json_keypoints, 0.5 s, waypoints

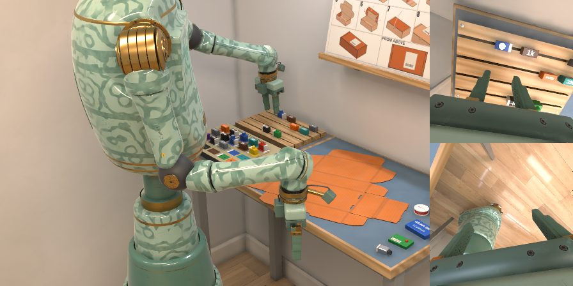R 361 -308 58, 0 0 -100, 0 -100 0, 110. L 363 553 54, 8 5 -100, 61 -79 1, 41. Base. Camera 248 -1554 927, -5 90 -43, 100 2 -7
{"right": {"points": [361.4, -307.9, 178.1, 361.3, -242.9, 58.1, 361.3, -372.9, 58.0]}, "left": {"points": [353.5, 547.9, 173.2, 381.2, 529.1, 54.0, 344.2, 577.4, 53.4]}, "base": [0.0, 0.0, 0.000]}

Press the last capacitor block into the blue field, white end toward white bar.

{"right": {"points": [361.4, -308.0, 177.9, 361.4, -242.9, 57.9, 361.4, -372.9, 57.9]}, "left": {"points": [389.7, 588.6, 164.6, 417.6, 570.9, 45.3, 380.7, 619.2, 45.0]}}
